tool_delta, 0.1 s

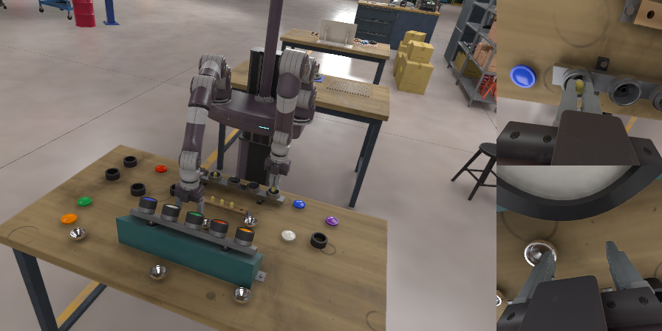R -134 855 1012, 1 100 0, -94 0 33, 74. L 185 809 1163, 0 100 -1, -94 0 34, 12. Base. Camera 1752, 5 53 85, 100 -10 0

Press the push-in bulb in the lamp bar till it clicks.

R502472499500500500500 L488499512500500500488 B500500500
